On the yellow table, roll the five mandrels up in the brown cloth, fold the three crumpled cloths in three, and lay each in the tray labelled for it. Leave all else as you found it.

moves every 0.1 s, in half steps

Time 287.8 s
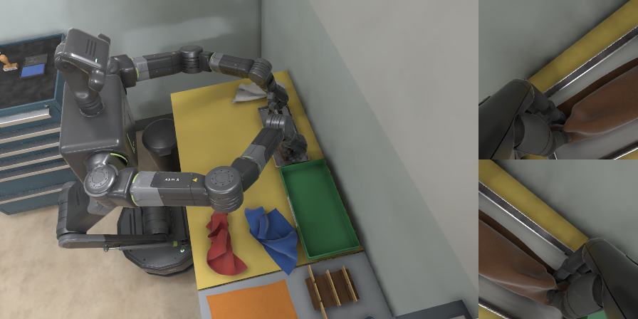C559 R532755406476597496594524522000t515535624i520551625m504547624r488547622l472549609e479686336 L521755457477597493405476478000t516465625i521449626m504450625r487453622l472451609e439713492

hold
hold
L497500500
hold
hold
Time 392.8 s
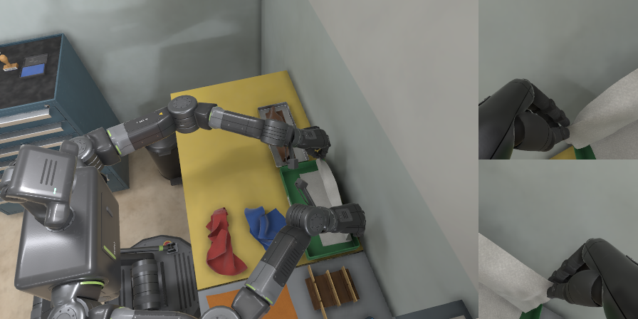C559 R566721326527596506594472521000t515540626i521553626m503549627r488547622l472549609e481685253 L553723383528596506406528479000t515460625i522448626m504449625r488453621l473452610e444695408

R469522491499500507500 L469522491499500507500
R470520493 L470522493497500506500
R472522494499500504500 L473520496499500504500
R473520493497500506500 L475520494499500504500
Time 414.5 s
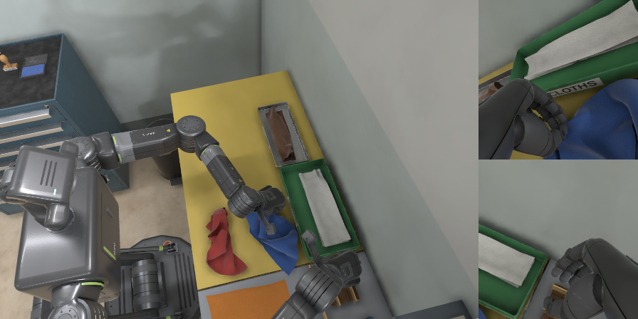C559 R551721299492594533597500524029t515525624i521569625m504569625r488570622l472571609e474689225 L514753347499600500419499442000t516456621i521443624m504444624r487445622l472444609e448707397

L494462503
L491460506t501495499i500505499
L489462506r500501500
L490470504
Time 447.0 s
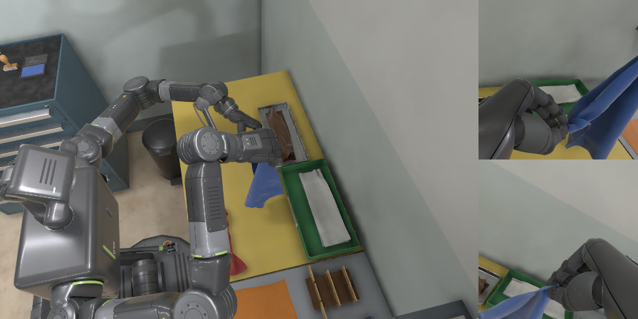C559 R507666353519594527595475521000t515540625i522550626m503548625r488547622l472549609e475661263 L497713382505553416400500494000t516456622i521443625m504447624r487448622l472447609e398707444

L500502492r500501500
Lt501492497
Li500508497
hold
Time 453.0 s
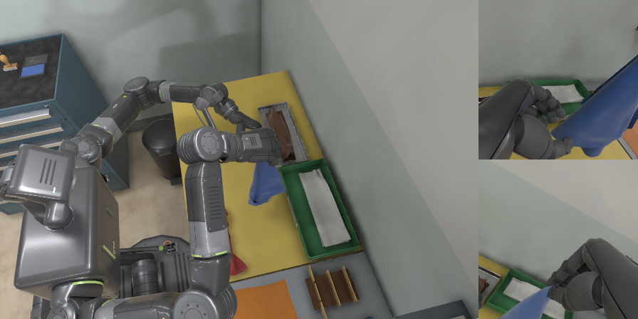C559 R507666353519594527595475521000t515540625i522550626m503548625r488547622l472549609e475661263 L498713381505553416400500494027t515474624i521432625m504432625r487431621l473430609e398708444

hold
hold
hold
hold
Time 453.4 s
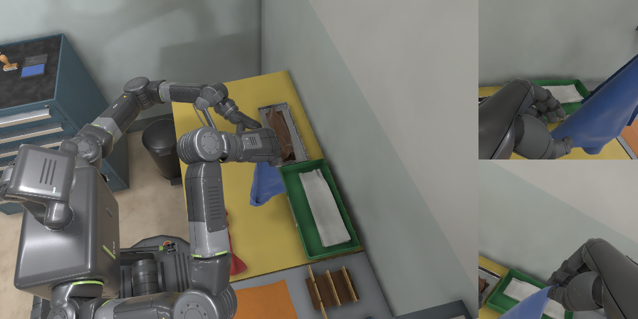C559 R507666353519594527595475521000t515540625i522550626m503548625r488547622l472549609e475661263 L498713381505553416400500494027t515474624i521432625m504432625r487431621l473430609e398708444

hold
hold
hold
hold
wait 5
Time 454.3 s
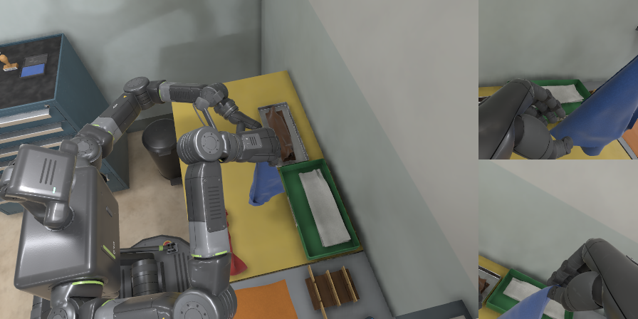C559 R507666353519594527595475521000t515540625i522550626m503548625r488547622l472549609e475661263 L498713381505553416400500494027t515474624i521432625m504432625r487431621l473430609e398708444

hold
hold
hold
hold
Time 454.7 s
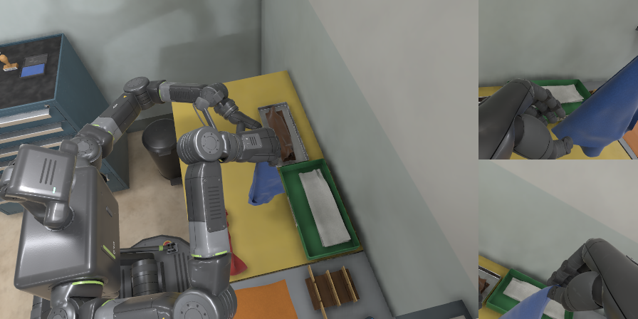C559 R507666353519594527595475521000t515540625i522550626m503548625r488547622l472549609e475661263 L498713381505553416400500494027t515474624i521432625m504432625r487431621l473430609e398708444

hold
hold
hold
hold
R499496496500504500500 L496498496500498500500t500497500i500503500m500503500r500503500l500503500
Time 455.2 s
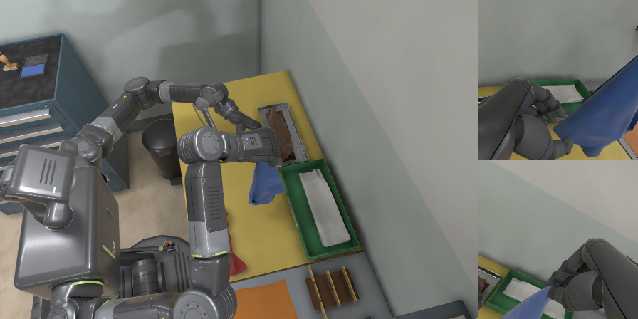C559 R507666353519594527595475521000t515540625i522550626m503548625r488547622l472549609e475661263 L498713381505553416400500494027t515474624i521432625m504432625r487431621l473430609e398708444

R500496494500506500500 L494498491497496500500t500496499i500501500m500501500
R499498493500508500500 L493498490497494500500t500491498i500503499m500502499
R500498492501508501500 L492498489497492500500t500499500i500499500m500499500
R500498492501510501500 L492498489499490499500t500496499i500502500m500501500
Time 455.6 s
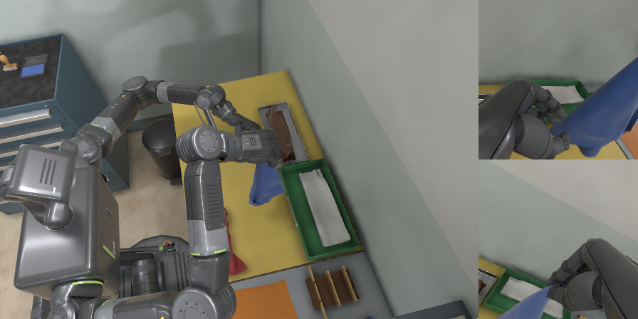C559 R507666352520594526596476516000t515540625i522550626m503548625r488547622l472549609e475660263 L497713380509552415401500489020t515469624i521434625m504434625r487434621l472433609e396707444

R501496490500512503500 L490498487499490499500t501493498i500504499m500502500
R499498490500512503500 L490500487499490499500t500502501i500501501m500501501
R500498489500512503500 L490500487496490499500t500501501i500499500m500499500
R500498489501514501500 L489500486496488499500t500498500i500502500m500501500
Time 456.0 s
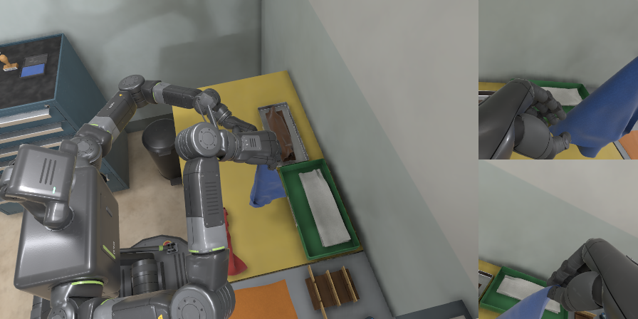C559 R507666351520595525597477509000t515540625i522550626m503548625r488547622l472549609e474659264 L495714378514550415401500484018t515468624i521435625m504434625r487434621l472433609e393706445

R502498487501516501500 L489500483496488499500t500503501i499500500m500501500
R502498487500516503500e491482503 L489500483496486499500i500500501
R503498486500516503500e489476500 L487500482494486497500
R503496486501518504500e487474501 L486502480494486497500
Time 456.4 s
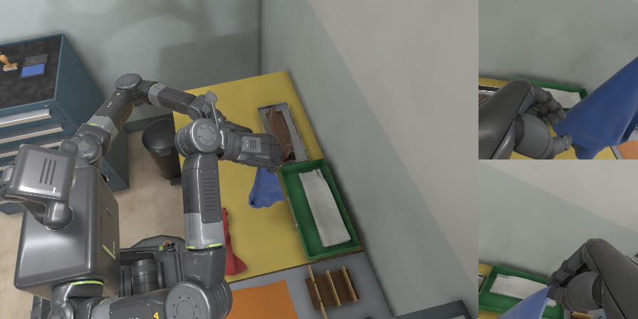C559 R508666349521595523598479499000t515540625i522550626m503548625r488547622l472549609e473656265 L494714376523547415403501475019t515470625i521435626m504435625r487434621l472433609e390706446

R502496484501518504500e489478503 L486500480494486497500e487494504
R502496484501520504500e487476504 L485502479496484499500
R502496484500520503500e483470503 L485500479493484499500
R503498483500522503500e482468504 L485504476493484499500
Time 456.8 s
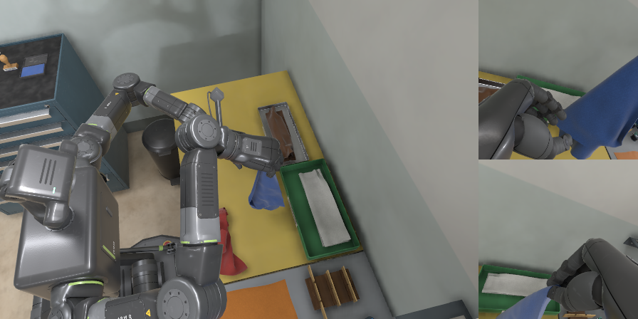C559 R509666346522596520597481485000t515540625i522550626m503548625r488547622l472549609e471652265 L491715372533543416407501464020t515470625i521436626m504435625r487434621l472433609e388705447

R504498484501522504500e483472508 L486502477493482499500
R503498483501524504500e484476510 L486500474493480496500
R504498482501524504500e482474510 L486502474493480496500
R503496480501526504500e479470513 L485502473493480496500
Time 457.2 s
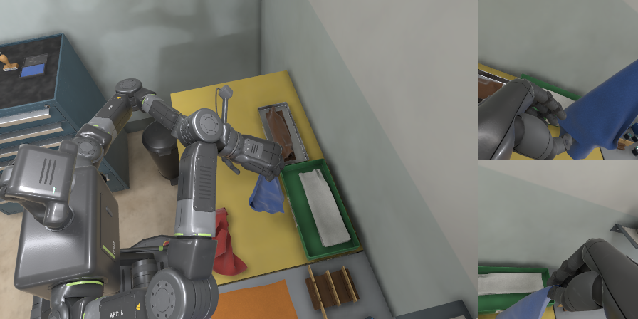C559 R510666343522596518594484469000t515540625i522550626m503548625r488547622l472549609e467646266 L489715368544539419412501452020t515471625i521436626m504435625r487434621l472433609e388711445

R504496482501526504500e479472513 L486502474492480497500
R504496482501526504500e481478515 L485502473490480496500
R504496482501526504500e481480515 L486504474492480494500
R504500482500526506500e483484517 L487504473493480496500
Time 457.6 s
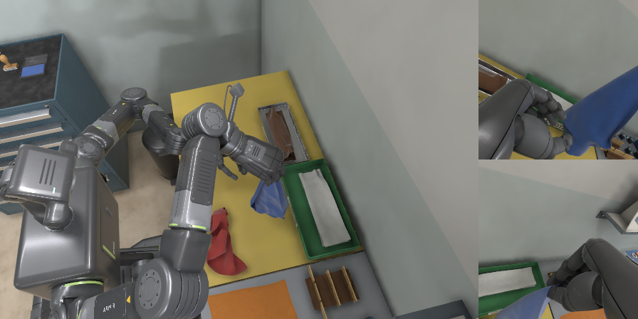C559 R511666340522596515588488453000t515540625i522550626m503548625r488547622l472549609e464642268 L487716363556533424419500441020t515471625i521436626m504435625r487434621l472433609e390719443

R503496480500526506500e484484518 L490502473493480496500
R503498480500524506500e484484518 L489502474493480496500
R503496480501526504500e483484517 L487504473492480494500
R504498482501526504500e483488520 L489504472493480493500e529550466
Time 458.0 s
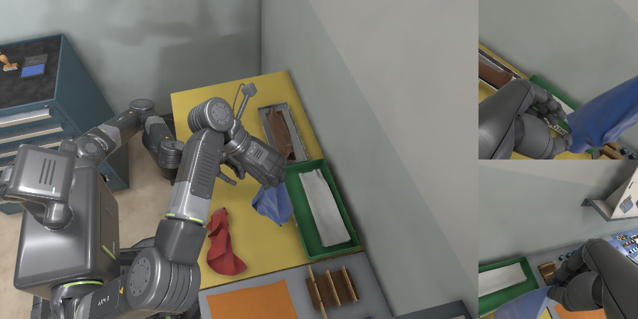C559 R512666337521597512579491439000t515540625i522550626m503548625r488547622l472549609e460639271 L485717359567527430428499431020t515471625i521436626m504435625r487434621l472433609e394728437

R504496482501526504500e484488521 L489506472493480493500
R504498482501526504500e484490521 L490504473494480491500
R504496482501524504500e487492521 L490504473493482493500
R504498482501524504500e487494521 L492504474494482491500
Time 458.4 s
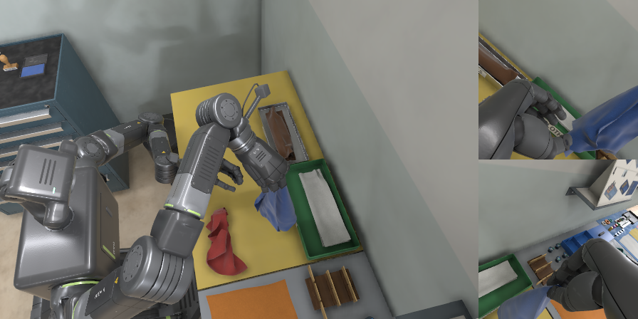C559 R513666334519598509568494427000t515540625i522550626m503548625r488547622l472549609e458637275 L484718355576520438437499422020t515471625i521436626m504435625r487434621l472433609e399738429

R503496483501522504500e486492523 L490504476496482493500
R503498483501522504500e490496521 L492504477496482493500
R503498483501522504500 L492504477496484493500
R503498483501520504500 L495504477496484493500
